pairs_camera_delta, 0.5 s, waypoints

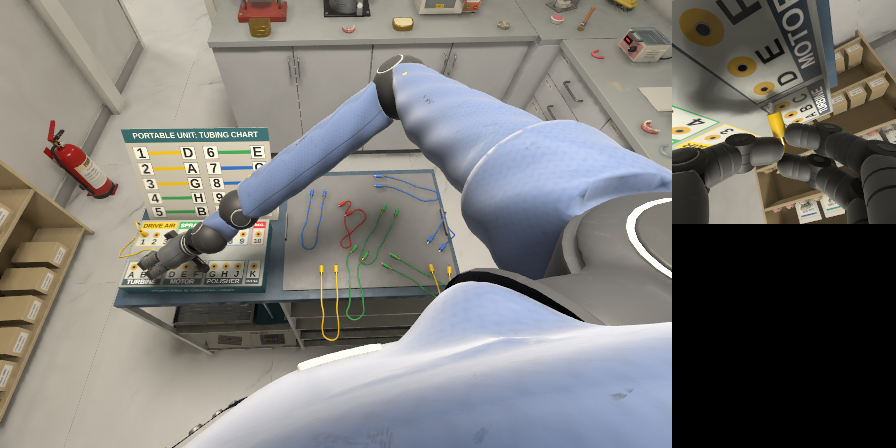R -488 92 870, -78 24 58, -37 57 -73, 0, tips 0 -12 158, 15 10 160, -15 5 160. Base. Head -25 58. Camera 900, 0 -52 -85

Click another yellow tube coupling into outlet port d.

position x=+1 y=+4 z=+11 thumb thumb_x=+0 thumb_y=+3 thumb_z=-2 index index_x=+0 index_y=-4 index_z=-2 middle middle_x=+0 middle_y=-2 middle_z=-1 | base forward=+0 left=+0 turn_left=+0.0 | head pan=+0.1 tilt=+0.0
